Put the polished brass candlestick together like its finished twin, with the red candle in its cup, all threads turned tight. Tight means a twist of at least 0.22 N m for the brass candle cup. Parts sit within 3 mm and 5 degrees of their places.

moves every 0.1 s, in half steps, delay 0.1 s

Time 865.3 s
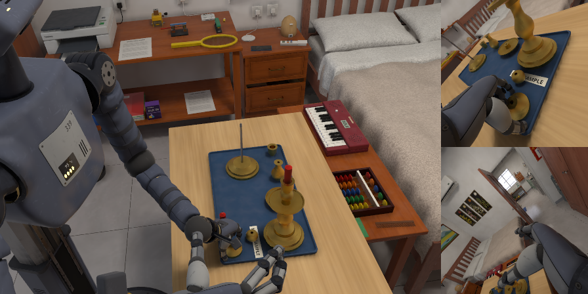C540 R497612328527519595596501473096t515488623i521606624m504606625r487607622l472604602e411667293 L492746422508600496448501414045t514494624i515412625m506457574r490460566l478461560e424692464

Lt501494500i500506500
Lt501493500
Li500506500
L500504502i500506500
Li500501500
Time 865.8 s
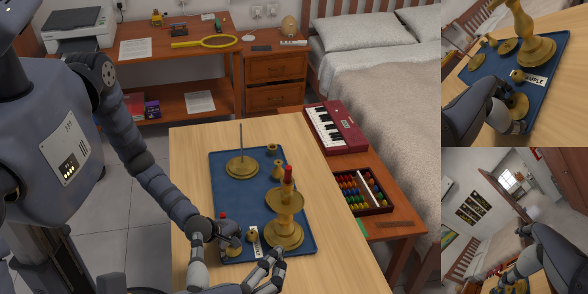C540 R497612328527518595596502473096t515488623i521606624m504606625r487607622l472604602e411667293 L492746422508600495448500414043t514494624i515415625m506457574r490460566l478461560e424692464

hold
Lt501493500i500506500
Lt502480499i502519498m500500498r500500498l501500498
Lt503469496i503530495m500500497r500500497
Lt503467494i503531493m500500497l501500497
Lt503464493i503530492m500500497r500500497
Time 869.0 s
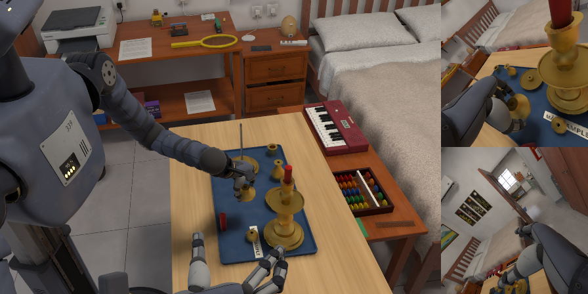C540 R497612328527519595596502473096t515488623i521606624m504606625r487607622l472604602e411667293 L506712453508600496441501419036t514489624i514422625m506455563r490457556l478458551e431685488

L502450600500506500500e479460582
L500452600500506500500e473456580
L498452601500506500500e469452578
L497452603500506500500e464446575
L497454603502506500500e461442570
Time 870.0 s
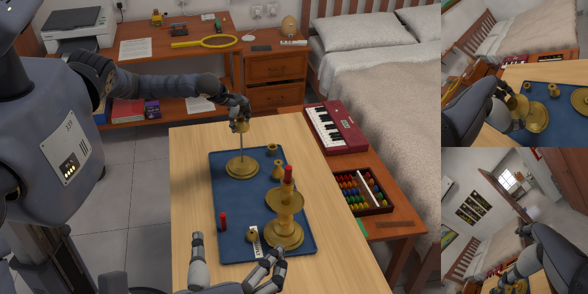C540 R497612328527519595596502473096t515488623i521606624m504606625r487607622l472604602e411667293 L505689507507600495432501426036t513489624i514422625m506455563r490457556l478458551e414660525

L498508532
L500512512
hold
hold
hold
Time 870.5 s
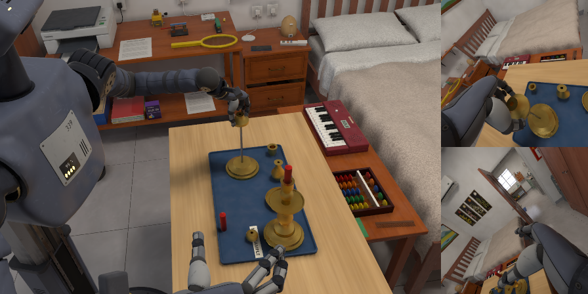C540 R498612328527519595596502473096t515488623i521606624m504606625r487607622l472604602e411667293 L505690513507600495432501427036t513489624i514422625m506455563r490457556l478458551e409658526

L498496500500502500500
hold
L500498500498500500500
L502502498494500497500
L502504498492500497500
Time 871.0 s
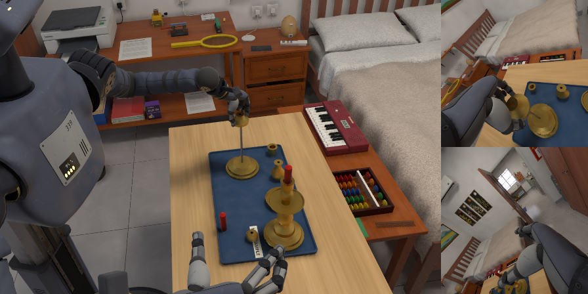C540 R497612328527519595596502473096t515488623i521606624m504606625r487607622l472604602e411667293 L505690513508600494431501427036t513489624i514422625m506455563r490457556l478458551e409659526

L500508500
L500508500
L500508500
L500506498
L498508498
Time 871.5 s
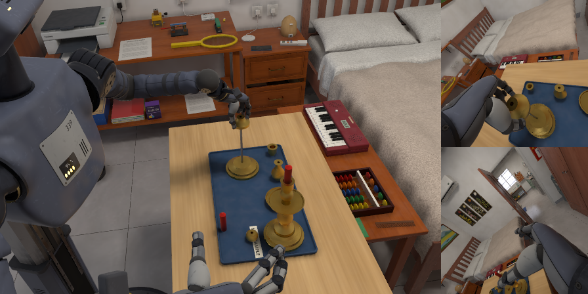C540 R497612328527519595596502473096t515488623i521606624m504606625r487607622l472604602e411667293 L505693513509599491431500427036t513489624i514422625m506455563r490457556l478458551e408660525

L498506500
hold
hold
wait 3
L498494498
hold
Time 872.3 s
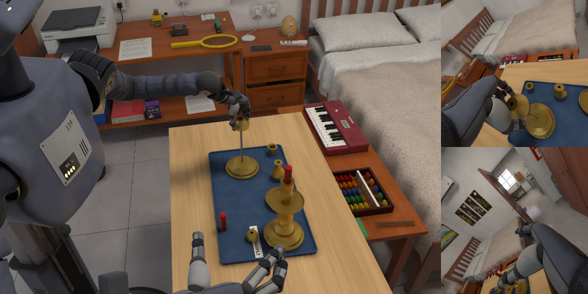C540 R497612328527519595596502473096t515488623i521606624m504606625r487607622l472604602e411667293 L505694513509599491431500427036t513489624i514422625m506455563r490457556l478458551e407661524

hold
hold
L500514500
L498532500498500498500
L496542499491500492500
L496542501486500485500e459518480
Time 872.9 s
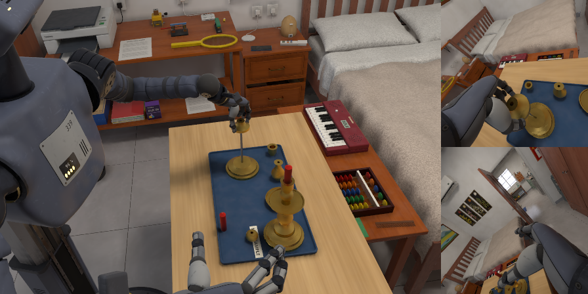C540 R497612328527519595596502473096t515488623i521606624m504606625r487607622l472604602e411667293 L505696513509599491431500427036t513489624i514422625m506455563r490457556l478458551e406662523

L495548503485500483500e455520478
L495554503486500485500e462522475
L496568501e476524473
L498578500498500498500e489524473
L498582500e497526473
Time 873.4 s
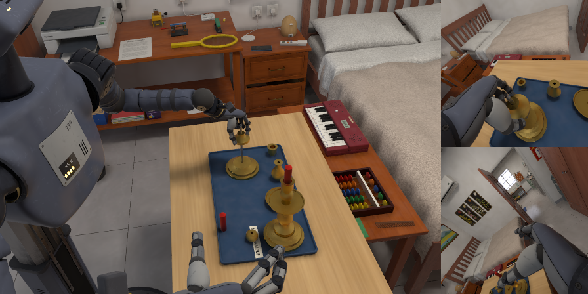C540 R497612328527519595596502473096t515488623i521606624m504606625r487607622l472604602e411667293 L505710513520596480431499428036t513489624i514421625m506455563r490457556l478458551e397668517

L498582500e499526473
L498576500e503524474
L498568500e504520476
L500548498
L498528498
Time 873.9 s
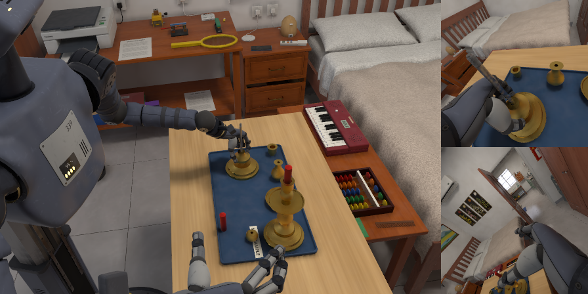C540 R497612328527519595596502473096t515488623i521606624m504606625r487607622l472604602e411667293 L505734513521596480431500428036t512489624i514421625m506455563r490457556l478458551e398674510

L500510500
hold
L498500500
Lt505467493i505532492
Lt504475496i504524495
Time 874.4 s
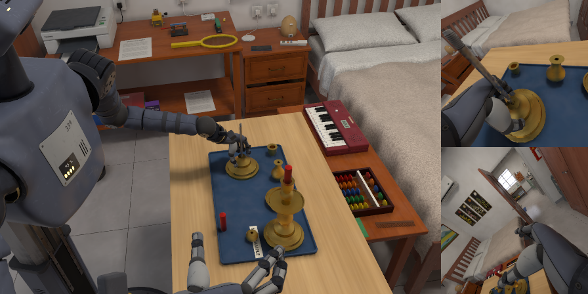C540 R497612328527519595596502473096t515488623i521606624m504606625r487607622l472604602e411667293 L505737513521596480431500428036t512488624i514421625m506455563r490457556l478458551e398675508

Lt501491499i501508499
Lt500501500i499499500
Lt500502500i499498500
Lt500503500i499498500
Lt500504500i500497500
L500500502t501509500i500489500m500501505r500502504l501502502
L493492507t502507500i501491500m500500506r500501503l500501503
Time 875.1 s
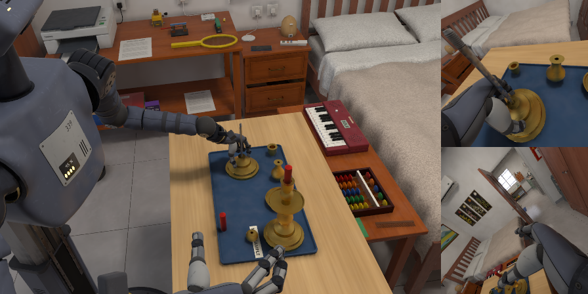C540 R497612328527519595596502473096t515488623i521606624m504606625r487607622l472604602e411667293 L505737513521596480431500428042t512493624i514417625m506455563r490457556l478458551e398675508

L483482517t502504500i501495500m500500506r500502507l501502506
L470468529t502500500m500500506r500500504
L457458533498498498500t501503500i500496500m500501505r500501503l500500503
L444450508497490493500t501511500i501488499m500501504r500500502l500500502
L436448472498480489500t501512500i501487499r500500502l500500502
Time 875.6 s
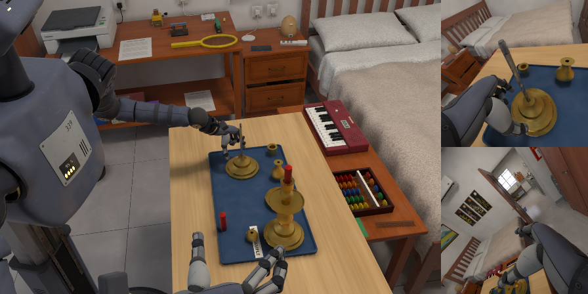C540 R497612328527519595596502473096t515488623i521606624m504606625r487607622l472604602e411667293 L497730518522595480432500427054t515500624i515407625m506456573r490459563l478460557e391670512

L438454438499472486500t500509499r500500502e419528420
L444460418497470483500r500500502
L453466414497468483500t500501500
L464474420497466483500r500501501e456526396
L484484434495466483500e482520423
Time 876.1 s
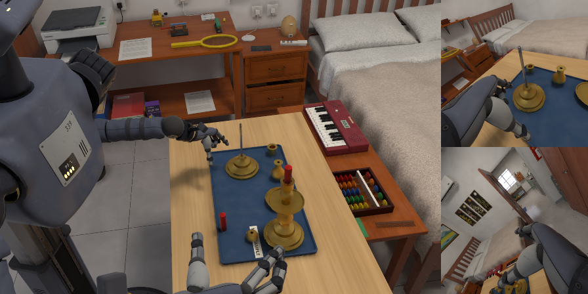C540 R497612328527518595596502473096t515488623i521606624m504606625r487607622l472604602e411667293 L483719501540591486454506411071t515511623i516395624m506456574r490459565l478461559e372677490

L504494448495468483500e502522435
L523504462495468481500e523530441
L536510470497468481500e539534452
L549516478497468483500e556534470
L557522486497468483500e570532486
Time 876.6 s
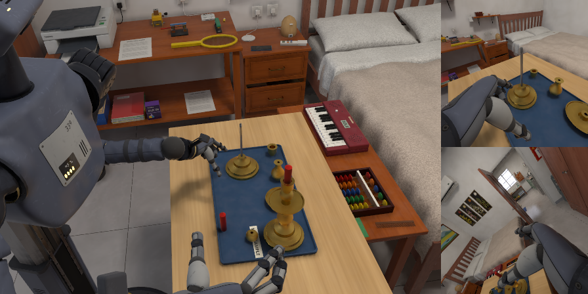C540 R497612328527519595596502473096t515488623i521606624m504606625r487607622l472604602e411667293 L486718491556583496481508402070t515511623i516395624m506456574r490460566l478461559e374684473

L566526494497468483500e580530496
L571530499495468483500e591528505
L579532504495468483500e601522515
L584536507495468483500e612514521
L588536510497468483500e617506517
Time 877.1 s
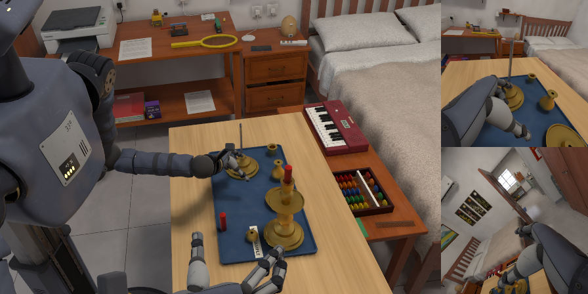C540 R497612328527519595596502473096t515488623i521606624m504606625r487607622l472604602e411667293 L507725490568572514515505401070t515511623i516395624m506456574r490460566l478461559e396691473

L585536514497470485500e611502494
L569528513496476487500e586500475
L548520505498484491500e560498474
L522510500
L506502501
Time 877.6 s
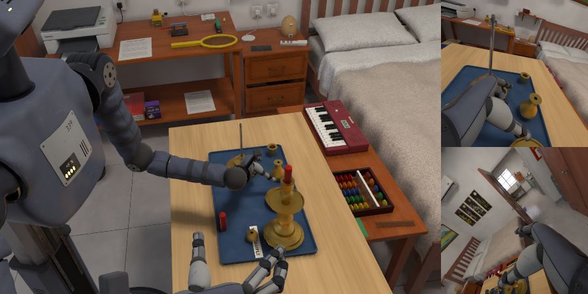C540 R498612328527519595596502473096t515488623i521606624m504606625r487607622l472604602e411667293 L525732493571564527536500407070t515511623i516395624m506456574r490460566l478461559e422692471

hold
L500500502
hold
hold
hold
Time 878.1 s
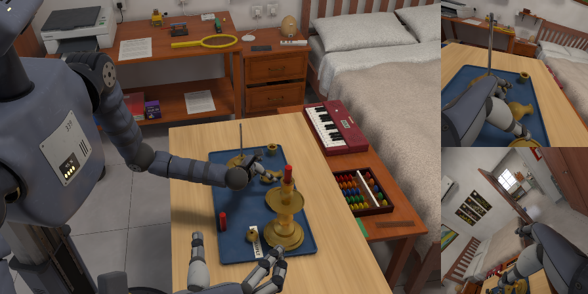C540 R497612328527519595596502473096t515488623i521606624m504606625r487607622l472604602e411667293 L526733493571564528536500407070t515511623i516395624m506456574r490460566l478461559e423692470

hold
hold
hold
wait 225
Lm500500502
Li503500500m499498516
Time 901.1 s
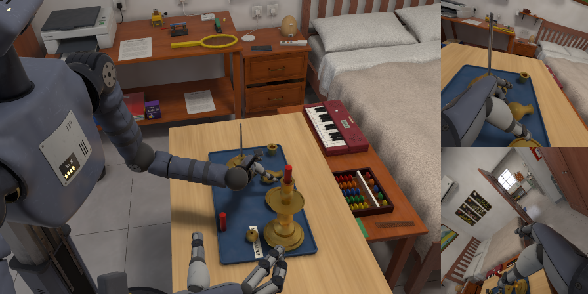C540 R497612328527519595596502473096t515488623i521606624m504606625r487607622l472604602e411667293 L526733493571564528536500407070t515511623i516395624m506456574r490460566l478461559e423692470

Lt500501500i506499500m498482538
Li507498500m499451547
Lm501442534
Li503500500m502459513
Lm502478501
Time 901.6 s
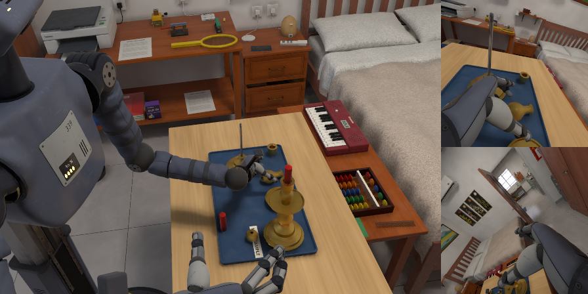C540 R497612328527519595596502473096t515488623i521606624m504606625r487607622l472604602e411667293 L526733493571564528536500407096t515512623i523394624m505407626r490460566l478461559e423692470

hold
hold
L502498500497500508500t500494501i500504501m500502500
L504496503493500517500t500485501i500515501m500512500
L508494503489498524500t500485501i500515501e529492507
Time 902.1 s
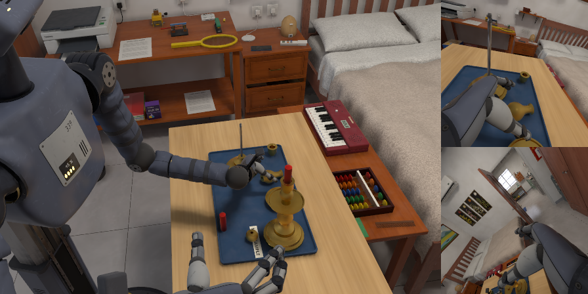C540 R497612328527519595596502473096t515488623i521606624m504606625r487607622l472604602e411667293 L526733493569567527536500407096t515508624i524397625m507396626r490460566l478461559e424692470

L509492506488498530500t500489500i500512500m500511500e539490509
L511492504488500534500m500504500e544490504
L509492504485502536500m500505500
L509492506485500536500t500498500m500500499
L511494506487500536500t500499500m500504500
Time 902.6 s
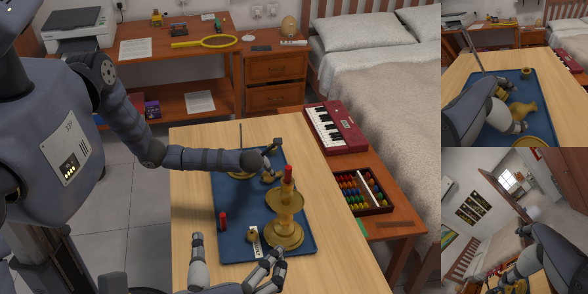C540 R497612328527519595596502473096t515488623i521606624m504606625r487607622l472604602e411667293 L527732494546587517536499407069t515495624i524412625m507409626r490460566l478461559e433689471

L511494504487500536500
L511494504485500536500
L511494506486500534500
L511494506488500534500
L509494506487500536500
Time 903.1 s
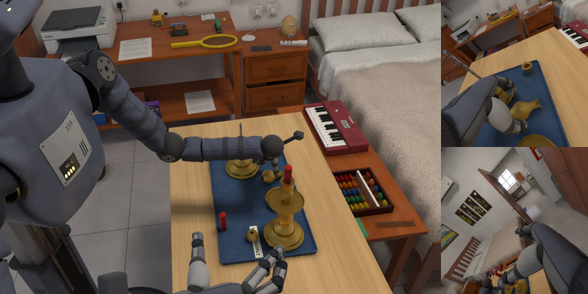C540 R497612328527519595596502473096t515488623i521606624m504606625r487607622l472604602e411667293 L529731495515599505537499407067t515494624i524412625m506412626r490460566l478461559e449683471

L511494504487500536500
L511496504486500534500
L511496506488500532500
L509496506491500525500
L506496501493500517500
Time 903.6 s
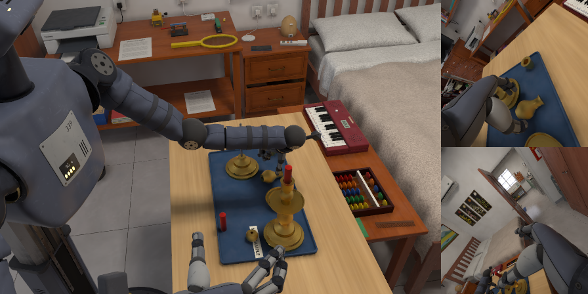C540 R497612328527519595596502473096t515488623i521606624m504606625r487607622l472604602e411667293 L531729496484598494537500407067t515494624i524412625m506412626r490460566l478461559e466671470

L500500500496500509500
hold
hold
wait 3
L502500500
hold
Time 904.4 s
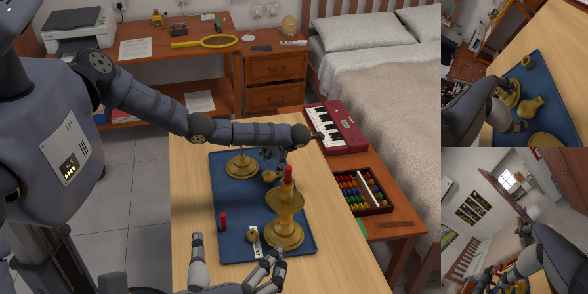C540 R497612328527519595596502473096t515488623i521606624m504606625r487607622l472604602e411667293 L531729496478597491537500407067t515494624i524412625m506412626r490460566l478461559e472665469

hold
hold
L494520499
L490538498500500502500
L487546495
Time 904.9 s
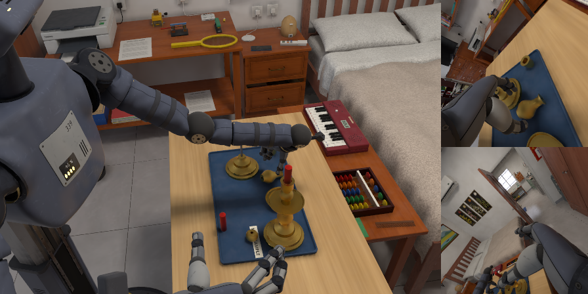C540 R497612328527519595596502473096t515488623i521606624m504606625r487607622l472604602e411667293 L531731496478597491537500407067t515494624i524412625m506412626r490460566l478461559e472665469

L489542496498500502500t500496500i500504500m500504500
L491540496t500495500i500505500m500505500
L492532497500500500500i500505500m500505500
L496518497t500495500i500505500m500505500
Li500505500m500505500
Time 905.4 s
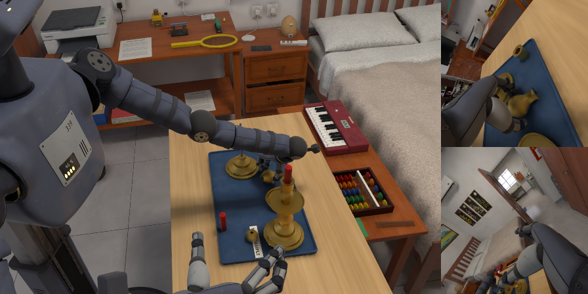C540 R497612328527519595596502473096t515488623i521606624m504606625r487607622l472604602e411667293 L528742495477597490537500407058t515490624i524416625m506417626r490460566l478461559e475662467

Lt500496500i500505500m500505500
L498500502t500496500i500505500m500506500
Lt500496500i500505500m500506500
Lt500496500i500505500m500506500
L500500500t500496500i500505500m500503500
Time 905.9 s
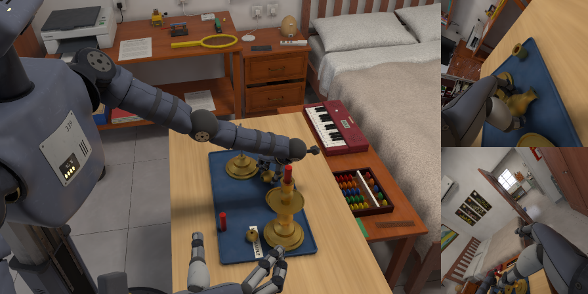C540 R497612328527519595596502473096t515488623i521606624m504606625r487607622l472604602e411667293 L528743495477597491537500407045t515484624i524424625m506425626r490460566l478461559e475662467

Lt499500500i500501500m500501499
Lt500488498i499505499m500507498r500500499l501500499
Lt502475494i499512497m499513495r500500497l501500497
Lt503466490i498517496m499518494
Lr500500497
L500498500t503466490i498518496m500518494r500500497l500500498
L500486500l500500498
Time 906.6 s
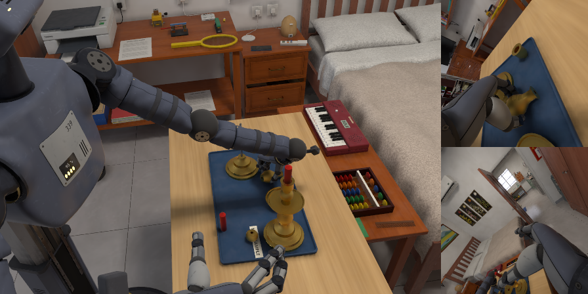C540 R497612328527519595596502473096t515488623i521606624m504606625r487607622l472604602e411667293 L528743495477597491537500407039t515481624i524427625m506427625r490460563l479461556e475661467

L500470500r500500497l500499498
L501448504501502494500
L502426509500504488500t503465489r500499497l500499498
L503422515500506480500
L507426520500510469500
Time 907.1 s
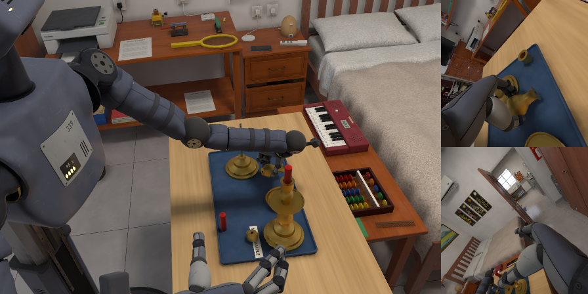C540 R498612328527519595596502473096t515488623i521606624m504606625r487607622l472604602e411667293 L528733496480598491535499406039t515481624i524428625m507428625r490460559l479459554e467670470

L508436524498512465500r500499498l500499498
L508442524499510463500e447528535
L508446524499510463500
L508448522498512465500r499498499
L508446524500512465500
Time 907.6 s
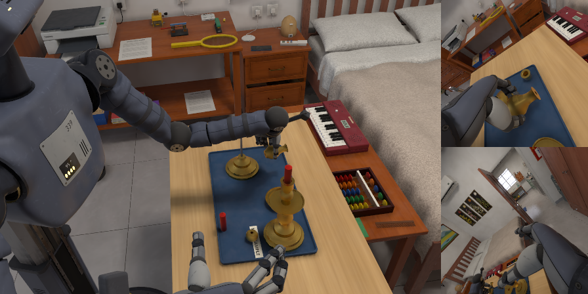C540 R498612328527519595596502473096t515488623i521606624m504606625r487607622l472604602e411667293 L531717502510599491524489404039t515481624i524428625m507428625r490459556l478458551e452679478

L506448521501510464500
L504450521499510463500
L500452522498512465500
L496454522500512465500
L494458519501512464500e445512520
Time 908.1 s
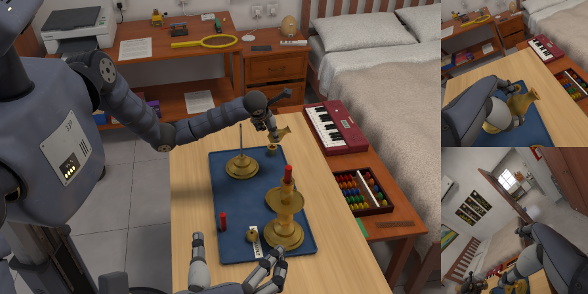C540 R498612328527519595596502473096t515488623i521606624m504606625r487607622l472604602e411667293 L534704507540591487509482402039t515481624i524428625m507428625r490457556l478458551e440684484

L489460518499510463500e439512519
L485462517499510463500
L479466514498512465500
L475468512498512465500
L470472511499510463500t505465489
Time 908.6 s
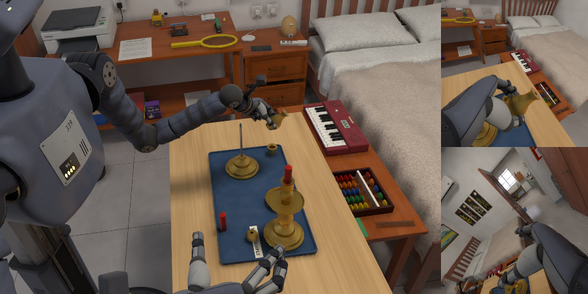C540 R497612328527519595596502473096t515488623i521606624m504606625r487607622l472604602e411667293 L532693512566573481492482402039t514481624i524428625m507427625r490457556l478458551e424687488

L464476510499510463500
L458480507500512465500
L453482503501512464500e409496497
L447488502499510463500e403490494
L443490502499510463500
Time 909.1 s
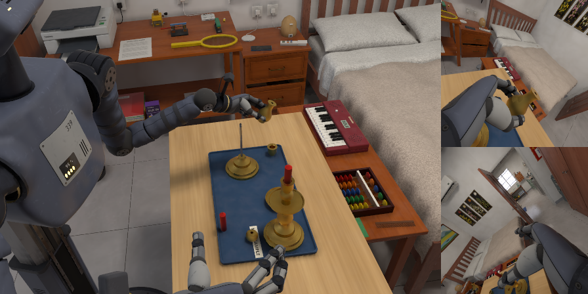C540 R497612328527519595596502473096t515488623i521606624m504606625r487607622l472604602e411667293 L523687514583548473477487404039t514481624i524428625m507427625r490457556l478458551e402688487

L443490502499512463500
L443490500499512463500
L445492500500510465500t506465489m499517495
L449496501500510469500
L464508499500508478500
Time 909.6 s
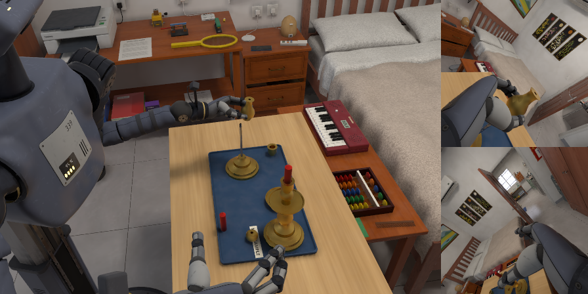C540 R497612328527519595596502473096t515488623i521606624m504606625r487607622l472604602e411667293 L508684514591519464464496407039t514481624i524428625m506427625r490457556l478458551e379682486

L480520500499504486500
L492516499
hold
hold
L498498500
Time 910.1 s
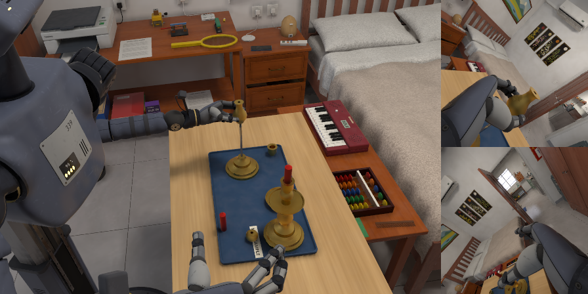C540 R497612328527519595596502473096t515488623i521606624m504606625r487607622l472604602e411667293 L503686514592509461461499408039t515481624i524428625m506428626r490457556l478458551e373678488

hold
L500502500502500500500
L502506498502500502500
L503508496
L500508498
